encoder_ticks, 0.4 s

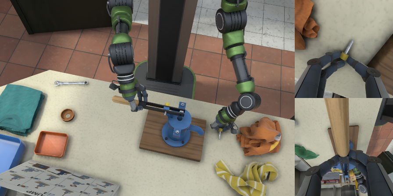R joints -14 5 107 5 -67 -155, 551 -41 268, 3 37 -93, -100 5 -1, 16, tips 0 -16 144, 12 16 146, -12 17 146. L joints 24 8 63 43 -74 74, 488 321 18, 6 0 -100, 39 -92 2, 6, tips 0 14 145, 12 -15 146, -12 -3 144. Torso joints 831. Camera 1038 64 1277, -45 -8 -89, -18 98 1
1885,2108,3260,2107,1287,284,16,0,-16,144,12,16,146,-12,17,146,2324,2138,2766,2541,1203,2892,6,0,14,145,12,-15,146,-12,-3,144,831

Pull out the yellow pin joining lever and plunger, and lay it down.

1886,2109,3262,2107,1285,285,1,0,7,133,12,-5,136,-12,-5,136,2324,2138,2767,2542,1203,2892,18,0,20,145,12,-22,146,-12,-14,145,831
